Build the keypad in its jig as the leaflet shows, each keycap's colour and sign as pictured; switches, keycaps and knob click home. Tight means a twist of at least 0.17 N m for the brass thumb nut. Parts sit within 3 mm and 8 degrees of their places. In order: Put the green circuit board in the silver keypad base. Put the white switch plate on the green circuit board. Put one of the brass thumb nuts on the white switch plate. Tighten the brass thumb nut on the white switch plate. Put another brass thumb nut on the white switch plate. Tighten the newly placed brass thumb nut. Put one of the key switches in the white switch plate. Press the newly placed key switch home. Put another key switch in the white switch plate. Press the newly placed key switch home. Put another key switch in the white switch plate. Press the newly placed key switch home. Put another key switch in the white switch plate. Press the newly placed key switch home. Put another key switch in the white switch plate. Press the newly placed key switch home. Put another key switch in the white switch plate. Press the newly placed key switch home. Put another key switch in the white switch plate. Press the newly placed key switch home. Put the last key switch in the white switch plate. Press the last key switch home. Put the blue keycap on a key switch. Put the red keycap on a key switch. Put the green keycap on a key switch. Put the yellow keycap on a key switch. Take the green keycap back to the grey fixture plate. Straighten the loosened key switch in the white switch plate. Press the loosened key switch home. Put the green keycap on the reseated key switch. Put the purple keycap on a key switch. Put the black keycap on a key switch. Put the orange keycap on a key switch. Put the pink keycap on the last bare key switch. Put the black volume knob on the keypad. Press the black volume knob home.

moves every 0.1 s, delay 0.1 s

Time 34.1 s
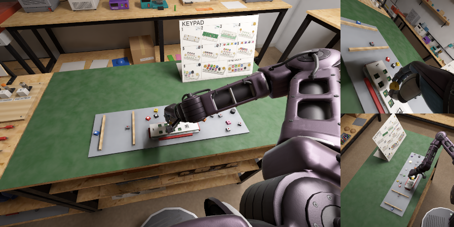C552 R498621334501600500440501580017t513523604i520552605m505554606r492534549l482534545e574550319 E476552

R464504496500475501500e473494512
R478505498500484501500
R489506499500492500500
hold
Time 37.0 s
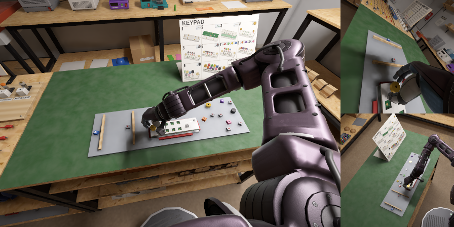C552 R482626332500600500414500551033t513517605i520562605m505562605r492535553l482534547e561550325 E476552

R500502500r500500502
Rr500500501l500500501
Rl501499502
hold
hold
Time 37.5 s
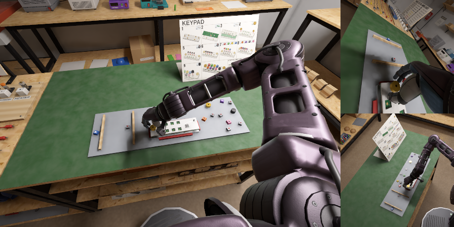C552 R482627333500600500414500551033t513517605i520562605m505562605r492534555l482533550e561550325 E476552

R499500499500499500500
R499500501
R499499508
R499499513500500501500
R496499508
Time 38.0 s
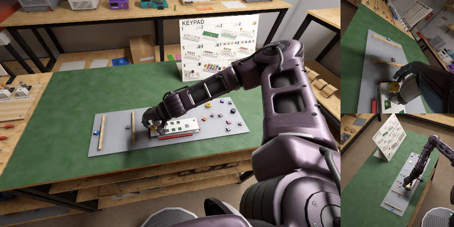C552 R482627334500600500413500550033t513517605i520562605m505562605r492534555l482533550e561550325 E476552

R494500498
R493500492
R492499491t502503500
R490499492
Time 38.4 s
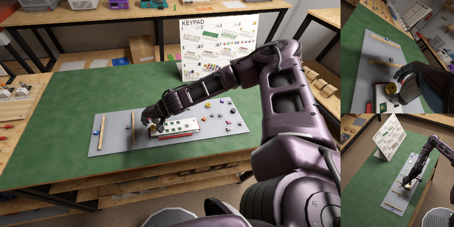C552 R480627335500600500413500550035t510514605i520562605m505562605r492534555l482533550e560550325 E476552

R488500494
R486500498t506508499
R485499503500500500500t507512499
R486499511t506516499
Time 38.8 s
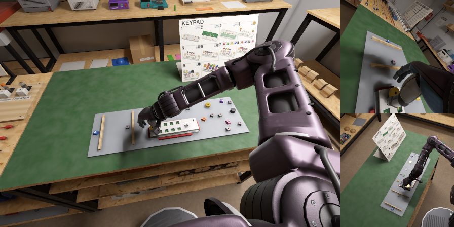C552 R477627333500600500413500550042t510507605i520562605m505562605r492534555l482533550e556551327 E476552

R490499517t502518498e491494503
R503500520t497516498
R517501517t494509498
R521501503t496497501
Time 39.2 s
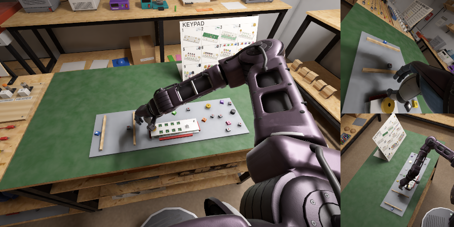C552 R475629338500600500413500550026t517523603i520562605m505562605r492534555l482533550e554551327 E476552

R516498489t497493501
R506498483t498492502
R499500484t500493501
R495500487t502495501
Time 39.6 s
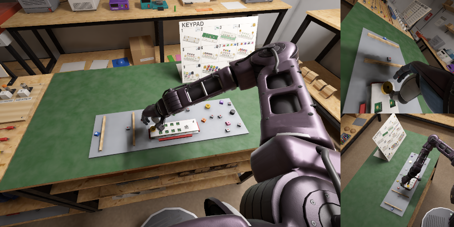C552 R481629337499600500413500550029t511520604i520562605m505562605r492534555l482533550e560551325 E476552

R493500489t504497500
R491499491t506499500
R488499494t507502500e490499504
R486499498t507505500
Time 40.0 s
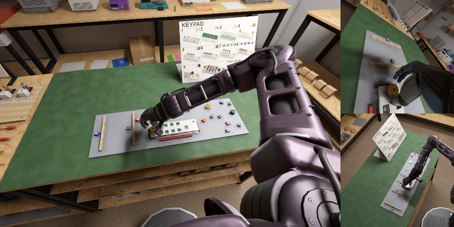C552 R479629334500600500413500550038t509511604i520562605m505562605r492534555l482533550e559553326 E476552

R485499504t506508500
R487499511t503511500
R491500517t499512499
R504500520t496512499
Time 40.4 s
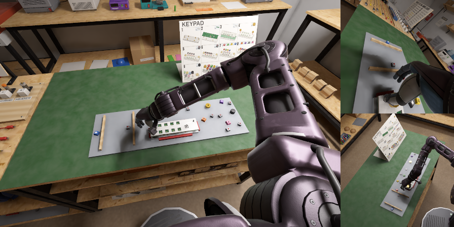C552 R475628335500600499413500550039t519510605i520562605m505562605r492534555l482533550e554551328 E476552

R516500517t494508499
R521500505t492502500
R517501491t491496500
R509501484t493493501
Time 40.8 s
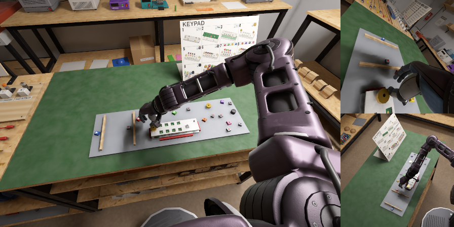C552 R479628340500600500413500550022t517527603i520562605m505562605r492534555l482533550e558550326 E476552

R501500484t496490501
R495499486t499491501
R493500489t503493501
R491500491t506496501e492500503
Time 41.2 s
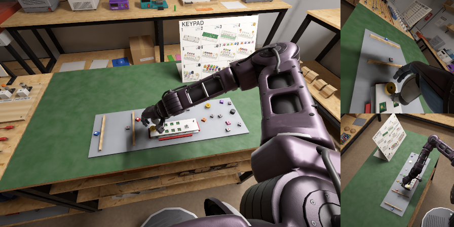C552 R480628335500600500413500550031t506518603i520562605m505562605r492534555l482533550e560551325 E476552

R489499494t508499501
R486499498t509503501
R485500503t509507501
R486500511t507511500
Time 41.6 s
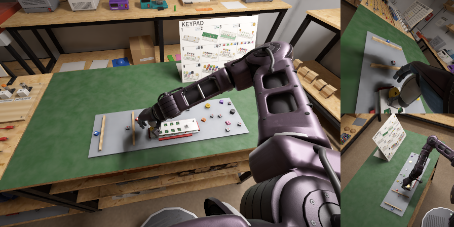C552 R477628333500600500413500550043t509507605i520562605m505562605r492534555l482533550e556551327 E476552

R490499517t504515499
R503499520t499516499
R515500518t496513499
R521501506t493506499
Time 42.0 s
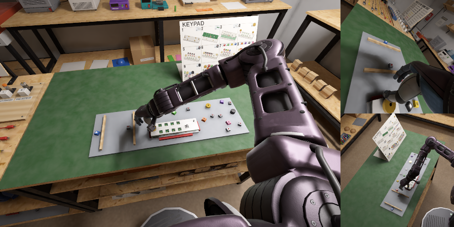C552 R475628338500600499413500550031t523518604i520562605m505562605r492534555l482533550e554550328 E476552

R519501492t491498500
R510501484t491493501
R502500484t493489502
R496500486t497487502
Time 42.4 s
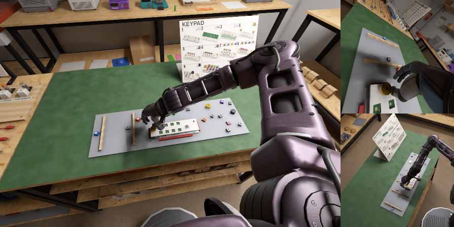C552 R481628337499600500413500550020t512529602i520562605m505562605r492534555l482533550e560551325 E476552

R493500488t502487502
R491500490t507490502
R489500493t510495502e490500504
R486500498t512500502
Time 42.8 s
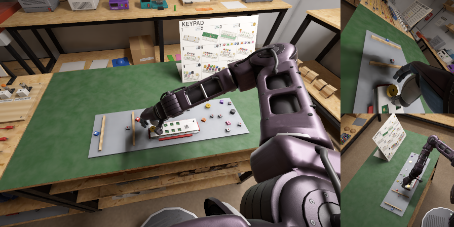C552 R479628334500600500413500550037t503513604i520562605m505562605r492534555l482533550e559552325 E476552

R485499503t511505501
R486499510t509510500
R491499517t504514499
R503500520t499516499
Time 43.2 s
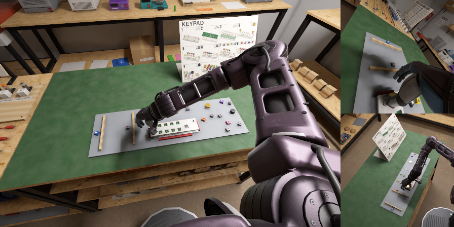C552 R475628335500600499413500550044t518505605i520562605m505562605r492534555l482533550e554551328 E476552

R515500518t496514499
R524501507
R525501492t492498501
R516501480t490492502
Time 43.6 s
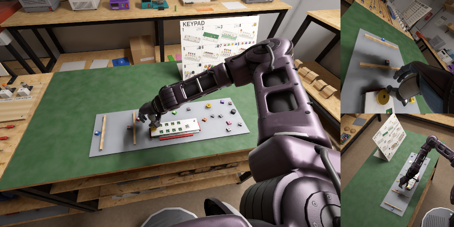C552 R479627340499600500413500550021t521528602i520562605m505562605r492534555l482533550e558550326 E476552

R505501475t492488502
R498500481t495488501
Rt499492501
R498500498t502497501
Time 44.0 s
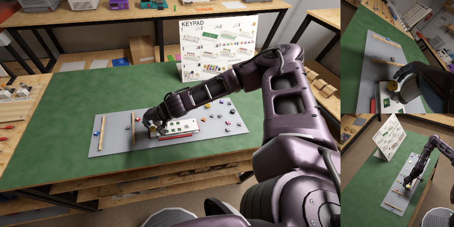C552 R482628333499600500413500550030t510519604i520562605m505562605r492534555l482533550e562552325 E476552

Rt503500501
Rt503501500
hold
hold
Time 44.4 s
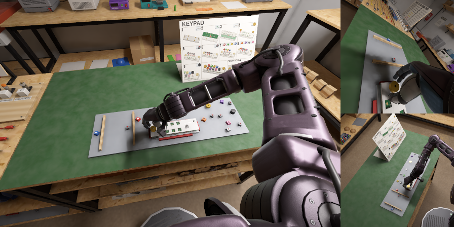C552 R482628333500600500413500550033t512517605i520562605m505562605r492534555l482533550e562552325 E476552

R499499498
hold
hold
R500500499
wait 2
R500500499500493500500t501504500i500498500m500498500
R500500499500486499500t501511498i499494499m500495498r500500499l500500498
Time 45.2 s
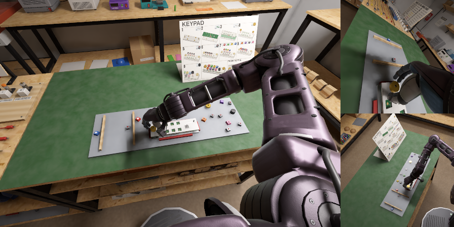C552 R482628332500600500413500549033t512517605i520562605m505562605r492534555l482533550e562552325 E476552

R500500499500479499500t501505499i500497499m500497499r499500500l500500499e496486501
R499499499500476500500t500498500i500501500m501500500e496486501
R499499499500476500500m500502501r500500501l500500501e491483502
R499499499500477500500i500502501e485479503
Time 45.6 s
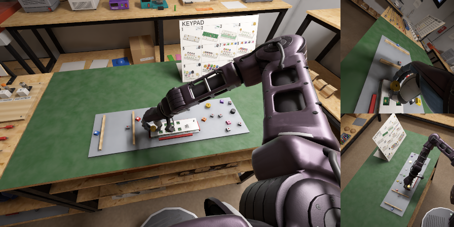C552 R482627332500600500403500523026t513520604i520559605m505559605r491534555l482533549e561547325 E476552

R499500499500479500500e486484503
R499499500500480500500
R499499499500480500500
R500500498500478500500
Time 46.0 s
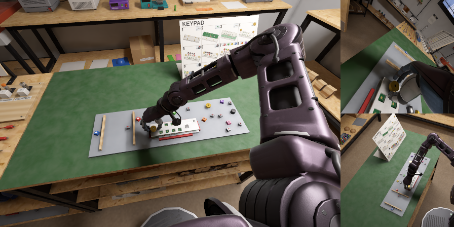C552 R482628333501600500400501495029t513519604i520560606m505560605r492534556l482533550e557543326 E476552

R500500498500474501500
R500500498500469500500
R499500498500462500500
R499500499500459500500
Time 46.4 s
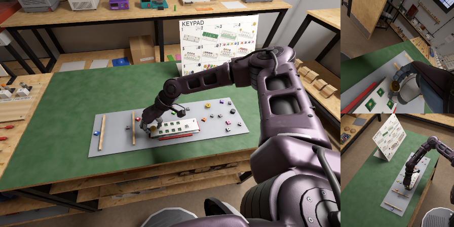C552 R482628332500600500409500459029t513518604i520560606m505560605r492534556l482533550e559553326 E476552

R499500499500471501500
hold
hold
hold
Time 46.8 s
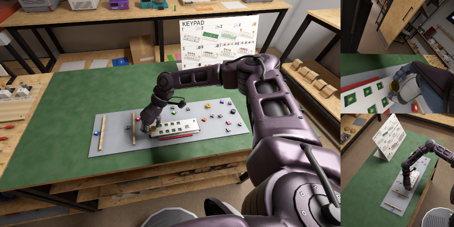C552 R482628332499600500427499432029t513518604i520560606m505560605r492534556l482533550e554559327 E476552

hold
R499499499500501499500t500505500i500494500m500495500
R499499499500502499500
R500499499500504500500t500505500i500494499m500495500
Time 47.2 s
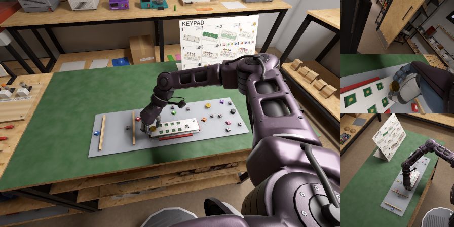C552 R482628332500600500426500433025t513520604i520558606m505558605r492534556l482533550e554559327 E476552

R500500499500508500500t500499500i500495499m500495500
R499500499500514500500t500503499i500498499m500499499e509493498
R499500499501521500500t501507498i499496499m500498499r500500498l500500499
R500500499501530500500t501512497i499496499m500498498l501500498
